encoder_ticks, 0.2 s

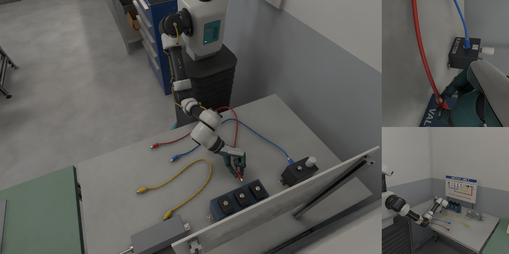R joints 38 8 87 41 -74 -96, 674 -197 911, 73 -8 -68, 11 99 0, 3, tips 13 34 125, 15 59 127, 6 45 63, -10 43 56, -22 41 51. Torso joints 317. Base. Camera 930 -506 1700, -55 24 -80, 44 90 -3
2479,2137,3035,2520,1202,958,3,13,34,125,15,59,127,6,45,63,-10,43,56,-22,41,51,317,0,0,2048

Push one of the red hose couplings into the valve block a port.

2488,2138,3015,2541,1204,935,0,15,48,121,18,44,122,6,45,63,-11,43,55,-22,41,51,317,0,0,2048
